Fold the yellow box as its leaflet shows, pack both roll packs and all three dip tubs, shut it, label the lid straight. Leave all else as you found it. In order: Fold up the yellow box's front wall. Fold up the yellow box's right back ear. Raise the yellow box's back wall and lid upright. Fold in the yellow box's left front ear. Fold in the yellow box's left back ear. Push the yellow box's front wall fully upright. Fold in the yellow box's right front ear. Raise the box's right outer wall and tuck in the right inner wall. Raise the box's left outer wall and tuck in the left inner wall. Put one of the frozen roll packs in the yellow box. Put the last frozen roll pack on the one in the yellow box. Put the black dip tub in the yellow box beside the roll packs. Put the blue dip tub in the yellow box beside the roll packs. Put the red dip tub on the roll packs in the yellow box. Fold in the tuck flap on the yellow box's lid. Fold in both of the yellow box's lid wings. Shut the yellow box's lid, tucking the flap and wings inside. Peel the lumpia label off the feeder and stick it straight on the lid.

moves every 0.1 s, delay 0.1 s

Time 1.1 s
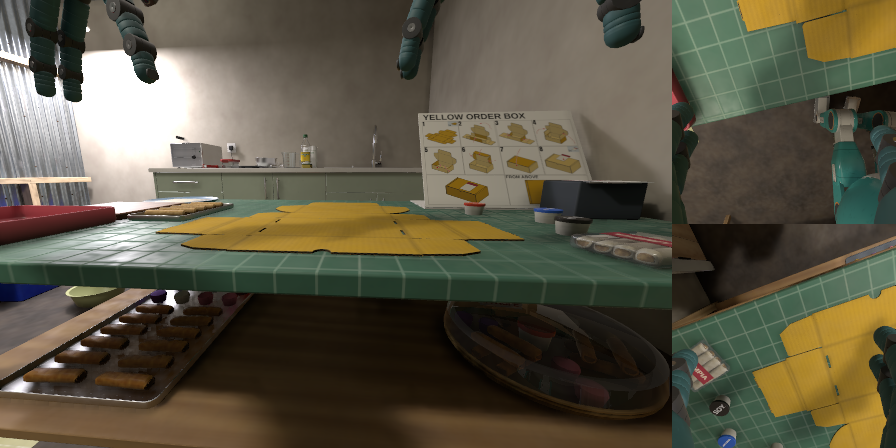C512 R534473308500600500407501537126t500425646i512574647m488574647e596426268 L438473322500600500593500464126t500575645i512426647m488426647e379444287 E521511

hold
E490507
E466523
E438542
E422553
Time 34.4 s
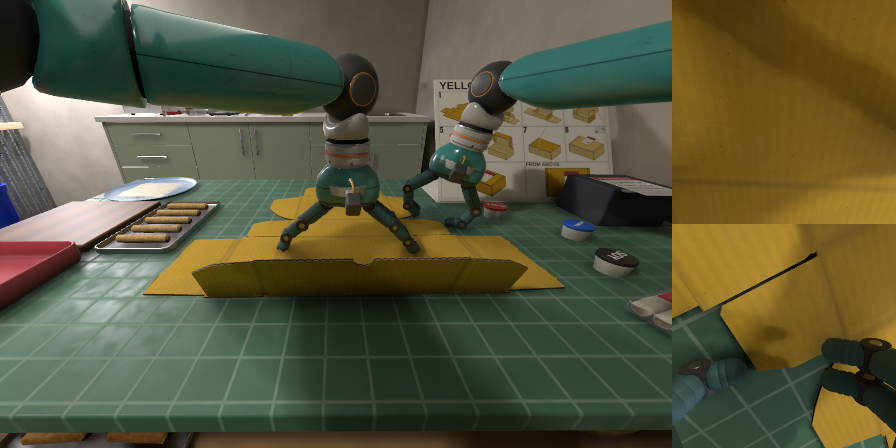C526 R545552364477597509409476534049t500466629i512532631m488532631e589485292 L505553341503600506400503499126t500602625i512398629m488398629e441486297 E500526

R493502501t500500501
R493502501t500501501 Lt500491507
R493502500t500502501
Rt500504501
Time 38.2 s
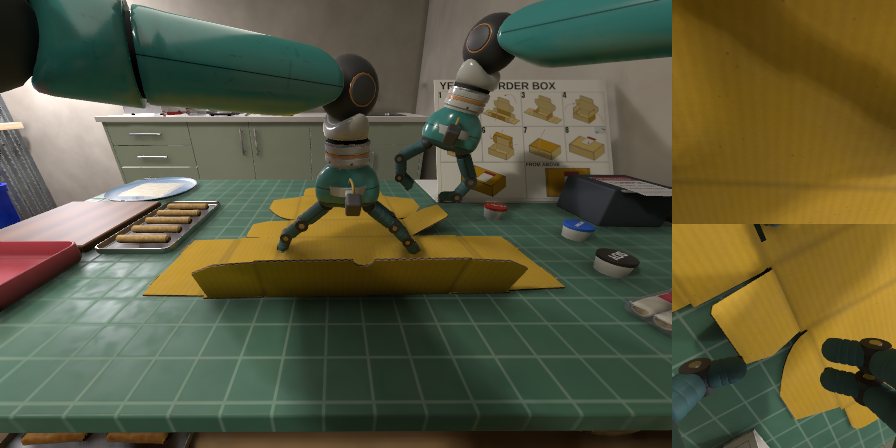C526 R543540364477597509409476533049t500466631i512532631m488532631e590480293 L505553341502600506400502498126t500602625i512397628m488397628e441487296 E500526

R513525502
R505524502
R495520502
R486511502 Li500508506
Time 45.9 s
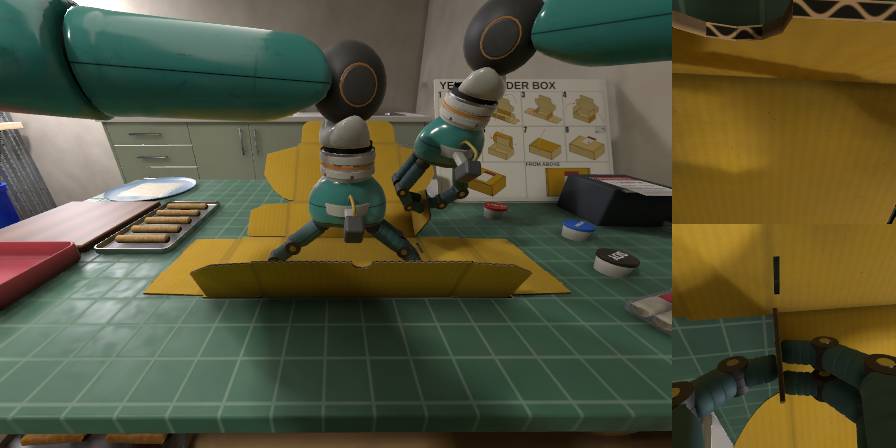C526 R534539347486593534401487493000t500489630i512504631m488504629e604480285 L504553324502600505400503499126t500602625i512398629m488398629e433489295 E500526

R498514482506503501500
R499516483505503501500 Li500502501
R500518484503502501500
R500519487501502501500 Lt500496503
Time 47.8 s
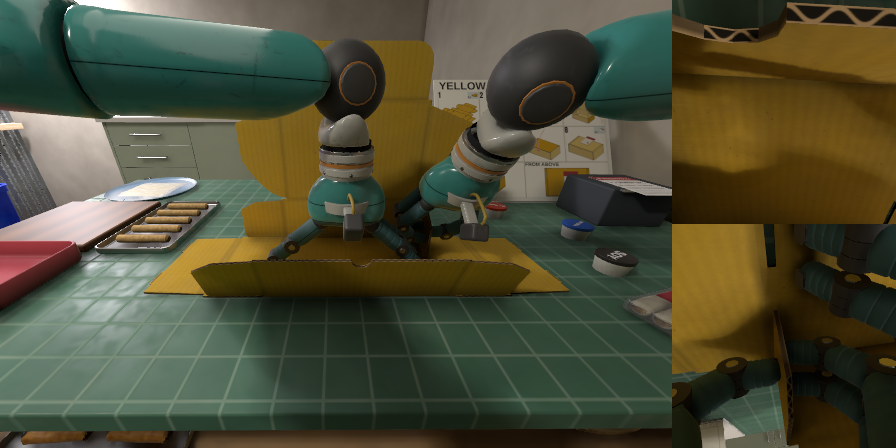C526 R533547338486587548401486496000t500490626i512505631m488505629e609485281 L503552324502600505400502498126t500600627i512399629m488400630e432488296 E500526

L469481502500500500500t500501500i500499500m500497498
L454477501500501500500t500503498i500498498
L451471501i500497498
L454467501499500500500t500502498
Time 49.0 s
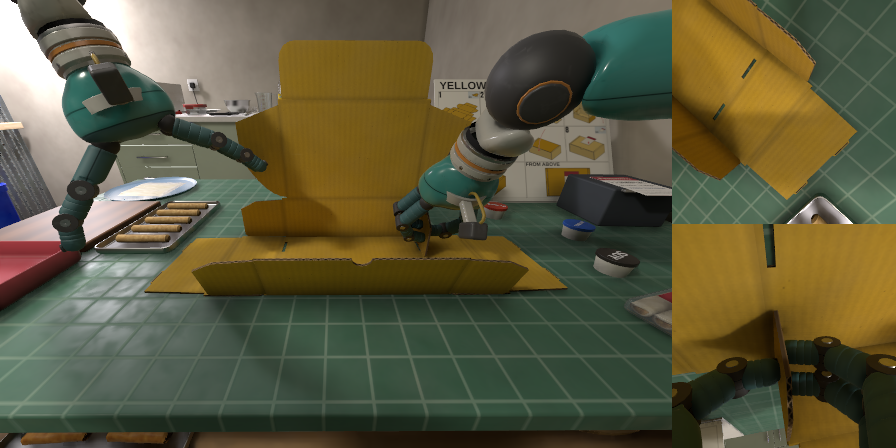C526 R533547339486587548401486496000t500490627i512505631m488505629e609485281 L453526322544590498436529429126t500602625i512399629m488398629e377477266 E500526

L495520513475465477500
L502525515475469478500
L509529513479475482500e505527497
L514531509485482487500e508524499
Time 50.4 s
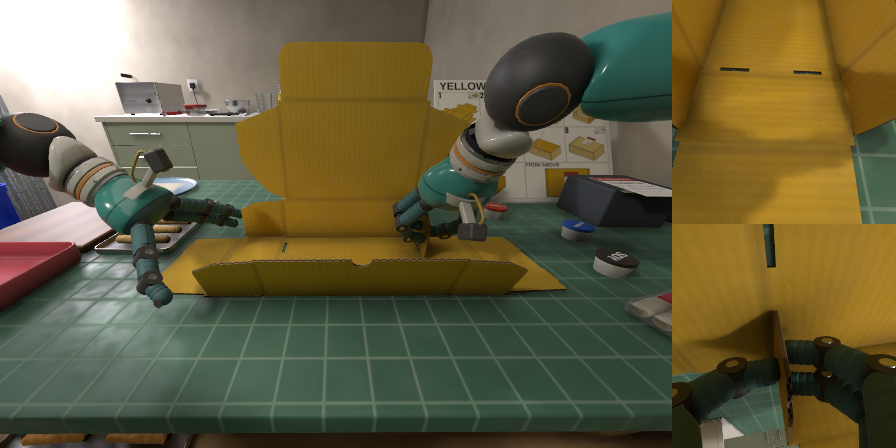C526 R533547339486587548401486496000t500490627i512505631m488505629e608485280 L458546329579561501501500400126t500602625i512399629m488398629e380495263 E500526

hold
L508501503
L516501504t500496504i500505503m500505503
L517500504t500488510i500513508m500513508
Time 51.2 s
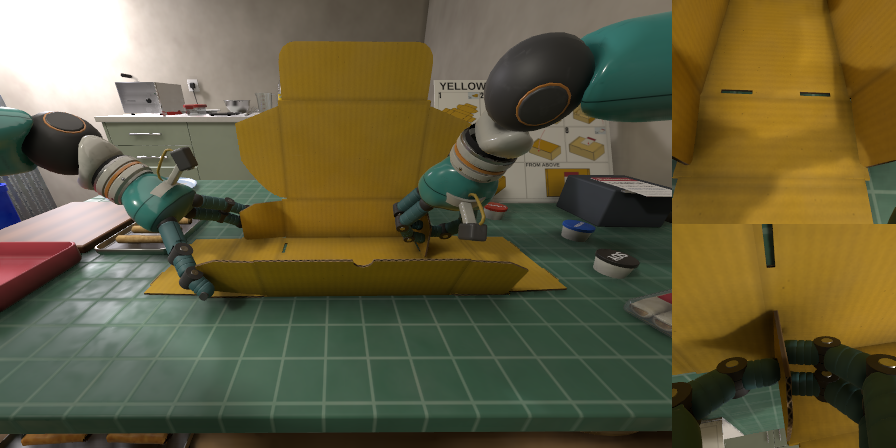C526 R533547339486587548401487496000t500490627i512505631m488505629e609485280 L465545330579561501501500400126t500589636i512405633m488414639e383496266 E500526

L502498502m500511507
L501498502t500493504i500504503m500499499
L501498501t500489506m500495496
L501497501t500489507i500505503
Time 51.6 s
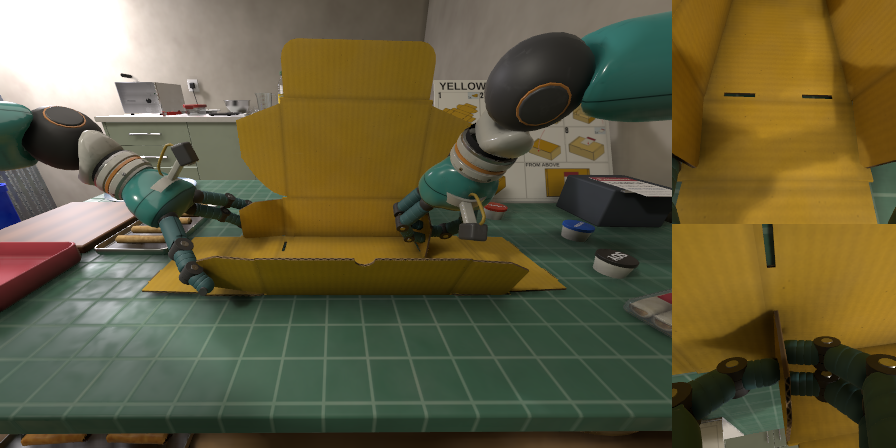C526 R533547339486587548401487496000t500490627i512505631m488505629e609485280 L466544331579561501501500400126t500588637i512406634m488418641e383495266 E500526

L502497502t500496503m500500499
L502498502m500502501
L503499502500499501500t500498501i500502501m500504502
L504499502t500497502i500502501m500503502
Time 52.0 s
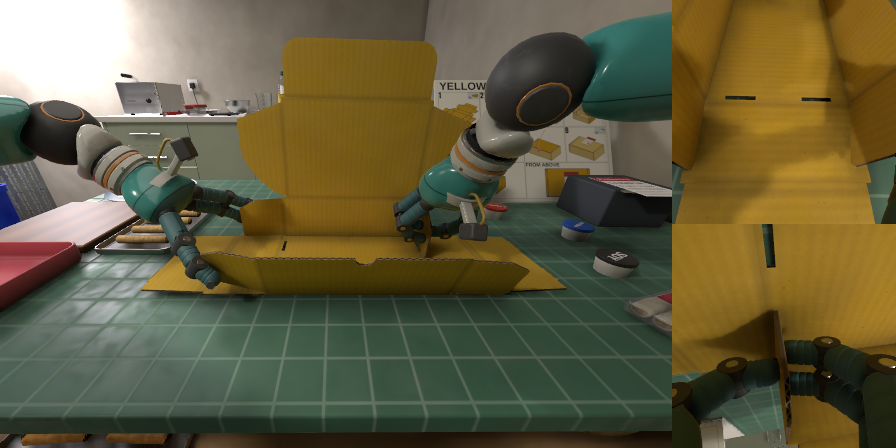C526 R533547339486587548401487496000t500490627i512505631m488505629e609485280 L466542331579562501501500400126t500585639i512409636m488417640e383495266 E500526

L504499502
L504500502
L505500502t500497501i500502501m500501501
L505499502t500497501m500502501
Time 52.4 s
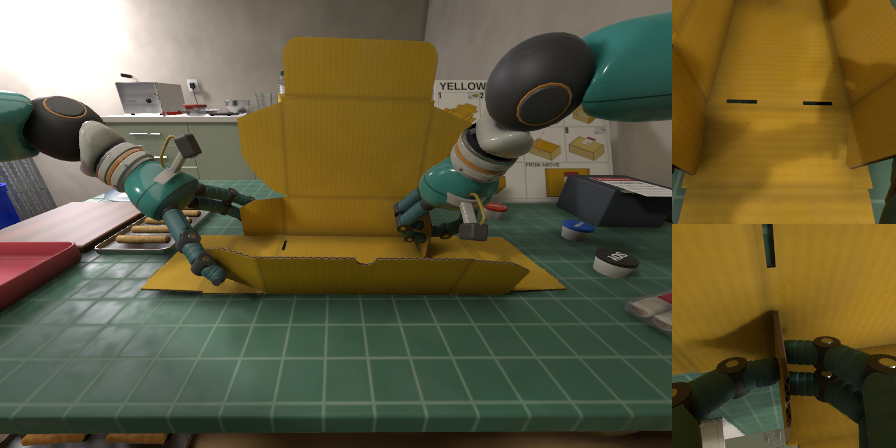C526 R533547339486587548401486496000t500490627i512505631m488505629e609485280 L467542331579562501501500400126t500582641i512411636m488418641e383495267 E500526

L505499501i500502501
L505500501t500499501m500502502
L505500502
L505500502m500501501
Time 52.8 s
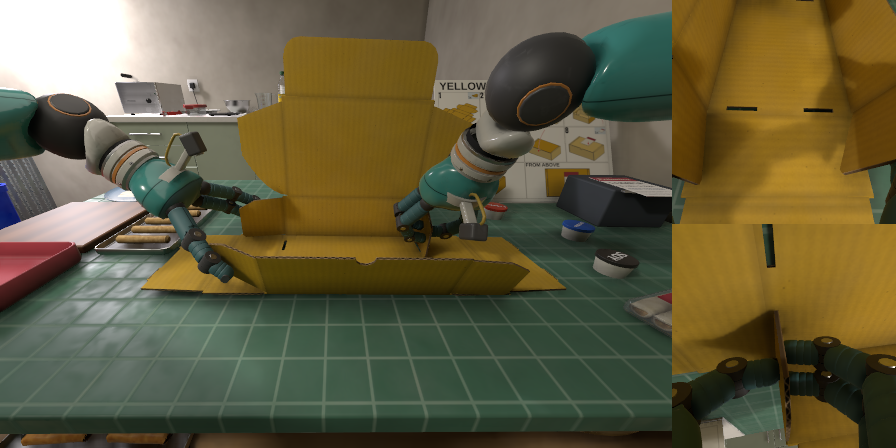C526 R534547339486587548401486496000t500490627i512505631m488505629e609485280 L469541331579562501501501400126t500581642i512412637m488419642e384495268 E500526

L505500502t500498501i500502501m500502501
L506500501m500502501
L507500501
L509500502i500501501m500502501
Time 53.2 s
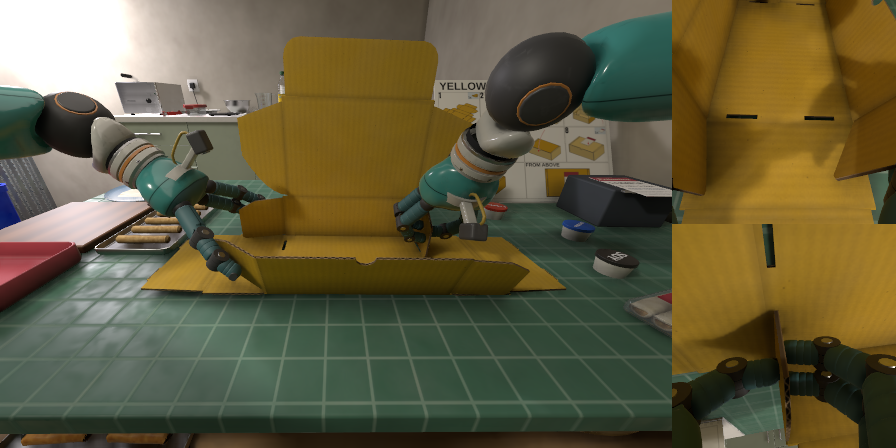C526 R533547339486587548401486496000t500490627i512505631m488505629e609485280 L471540331579562501501500400126t500580642i512414638m488420643e385495268 E500526

L512500502
L520501501t500499501e507500509
L527502501e510501511
L531502500t500496502e513503511
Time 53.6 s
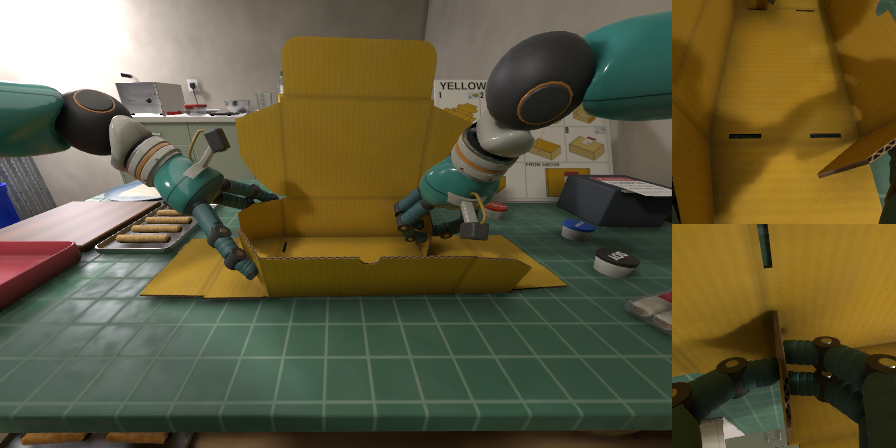C526 R534547339487587548401487496000t500490627i512504631m488506629e609485281 L479540331579562501500500400126t500582641i512414639m488421643e388495272 E500526

L531502499i500501501m500503502e513503510
L525502499
L519501498
L515500498t500497502i500502502m500502501
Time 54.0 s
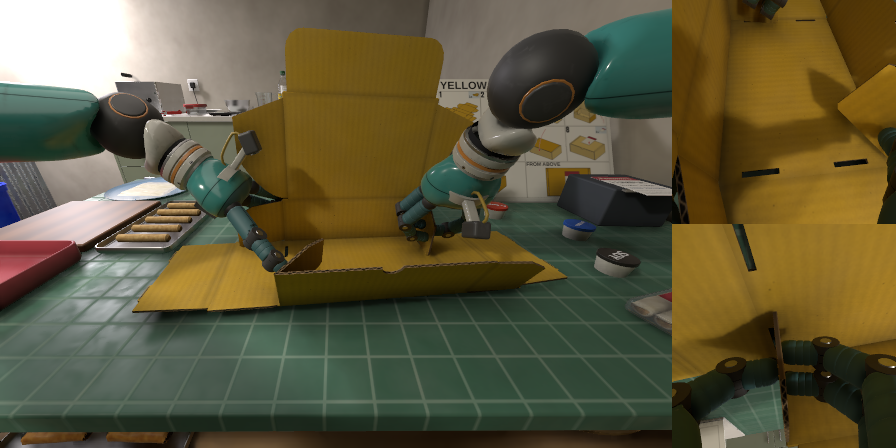C526 R534547339487587548401487496000t500489627i512504630m488505629e609485280 L487540331580561501502500400126t500578643i512414639m488423645e392496274 E500526

L510501498i500502501
L501500500t500498501i500503501m500502501
L491500500i500502501
L476501501t500505497i500497499m500496498
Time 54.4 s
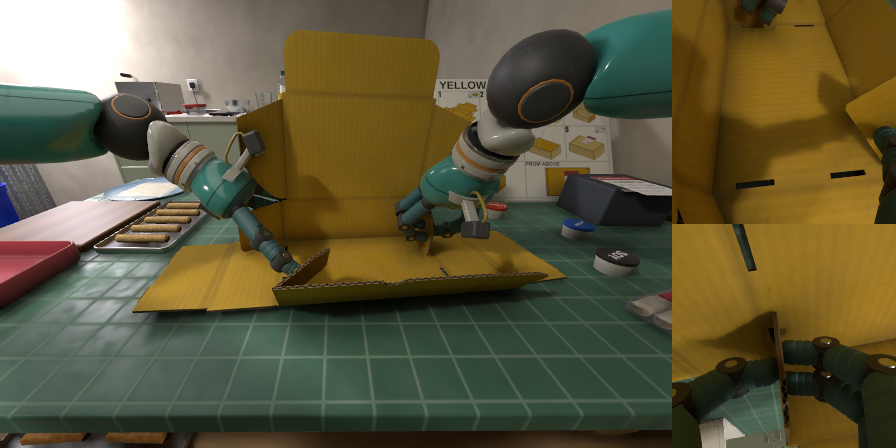C526 R534547339486587548401487496000t500489627i512504630m488505629e609485280 L487540330580561501502500400126t500576644i512417640m488424645e391496274 E500526

L463502502t500516490i500489494m500484491
L460502503t500522485i500485491m500478486
L464502501t500518487m500481488
L471502501m500489492
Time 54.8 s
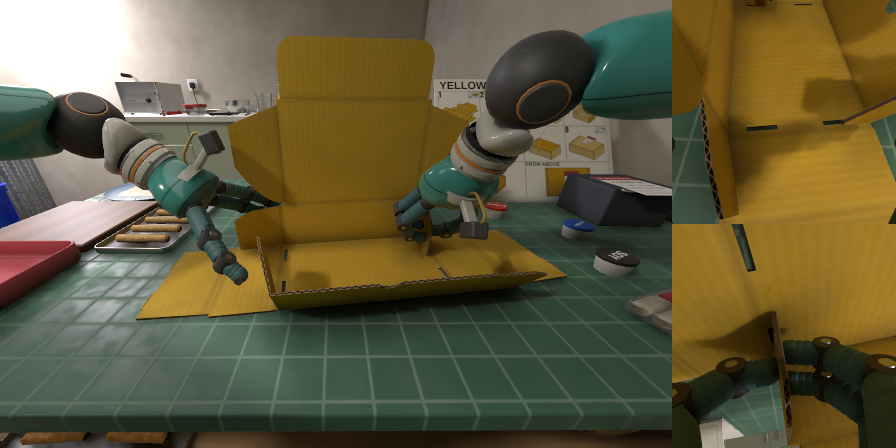C526 R534547339486587548401487496000t500489627i512504630m488505629e609485281 L471541330579562501501500400126t500595632i512404633m488406635e384494268 E500526

L479502501
L489502500i500499499
Lm500499499
hold
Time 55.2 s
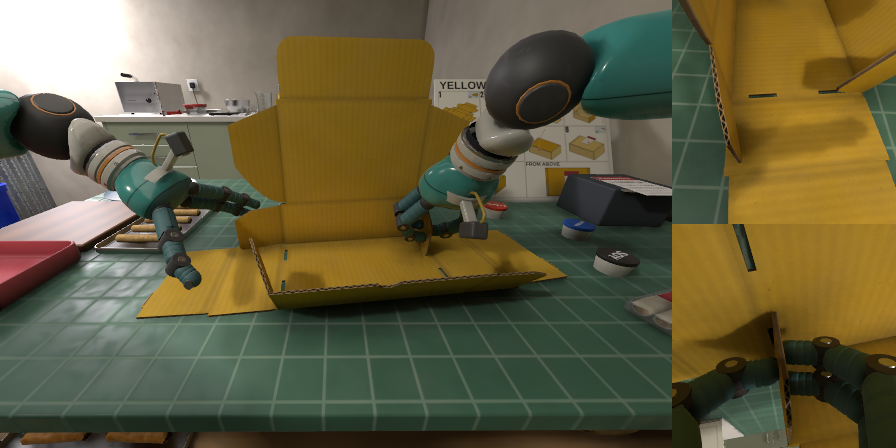C526 R533547339486587548401487496000t500489627i512504630m488505629e609485281 L465541330579562501501500400126t500599628i512402631m488401631e382494265 E500526

hold
L497505488500493500500t500502498i500497498m500497498e486493485
L496509475501486500500t500503497i500496497m500496497
L501508478502484501500
L509506488502485501500m500498499
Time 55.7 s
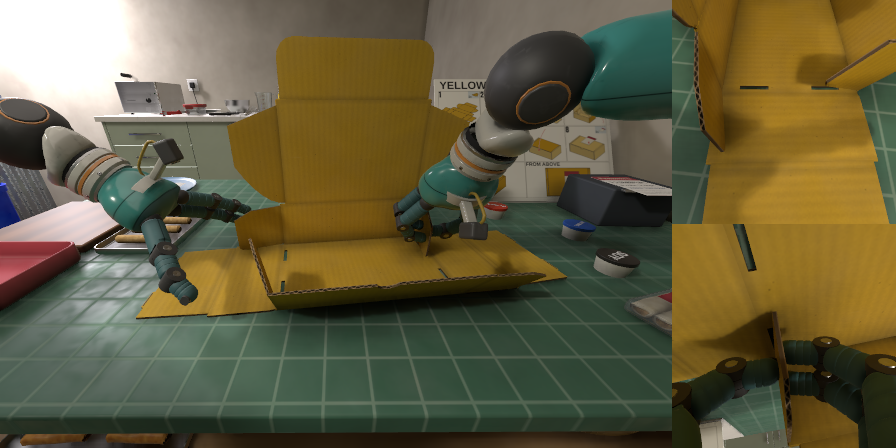C526 R534547339486587548401487496000t500489627i512504630m488505629e608485281 L464544324577562513515502401126t500601626i512399629m488399630e374490257 E500526

L513504494502485501500e494485498
L513505495501485501500e497482504
L513502497501486500500t500495505i500506504m500506504e500491505
L515501500500487499500e503509501
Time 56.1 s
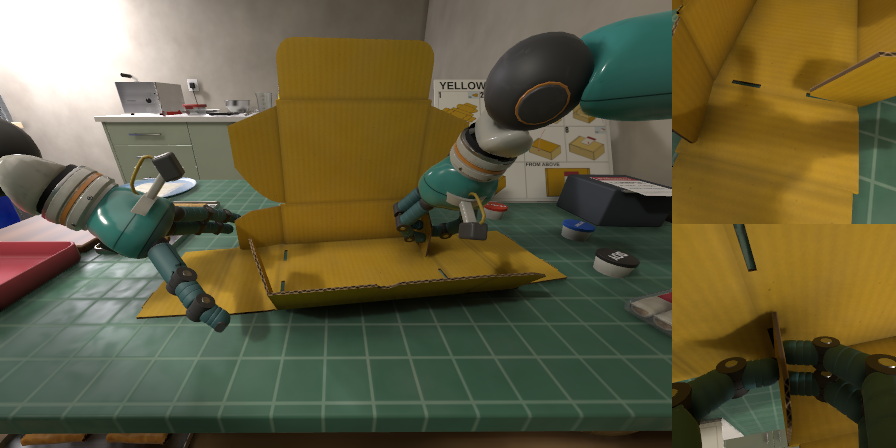C526 R533547339486587548401487496000t500489627i512504630m488505629e608485281 L469545321572562532537505407126t500602626i512398629m488397629e373485257 E500526

L517501503500488500500t500495504e507527497
L515500506500490500500i500499500m500498499e509531496
L511499509499497500500t500496503i500502502m500499500e508516504
L509498510499503500500t500496503i500503503m500501501
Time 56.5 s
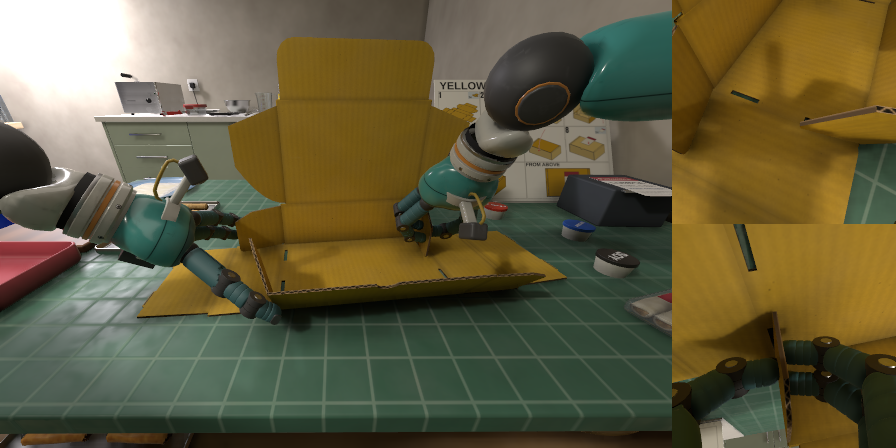C526 R533547339486587548401487496000t500489627i512504630m488505629e608485281 L476545322567561542550504413126t500597630i512401631m488401631e376495257 E500526

L505498507i500505503
L502499502499501499500
L501499499t500497502
L500499498500499500500t500497502m500502501
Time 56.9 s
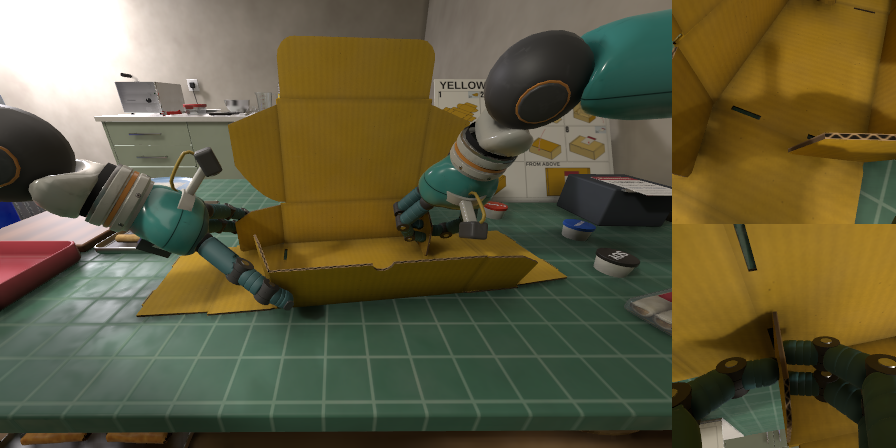C526 R533547339486587548401487496000t500489627i512504630m488505629e609485281 L477543323569561539547503412126t500594633i512405634m488403633e377493259 E500526

L500499497i500501501
L500499497499499500500i500502501
L500500498499499500500t500498501m500501500
L500500498i500502501
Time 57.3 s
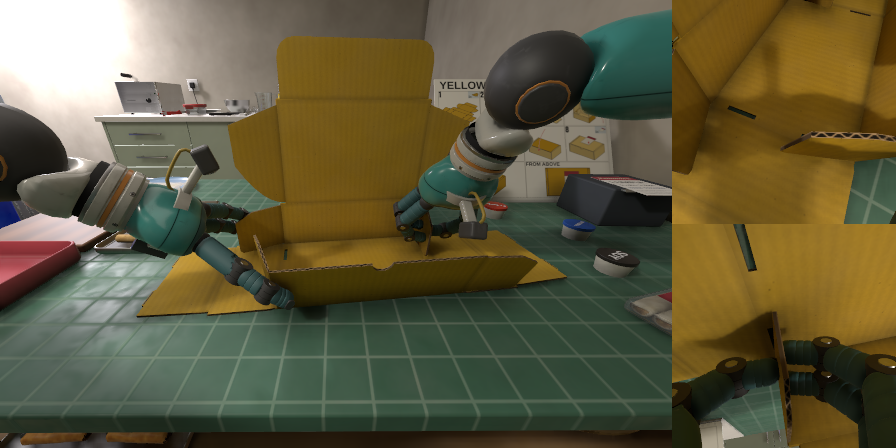C526 R533547339486587548401487496000t500489627i512504630m488505629e608485281 L478542322568561539548503412126t500591634i512406634m488405634e376494258 E500526

L500500497t500498501i500502501m500501500
L500500498t500499501m500501501
Lt500499501i500502501
Lt500499501i500502501m500501501
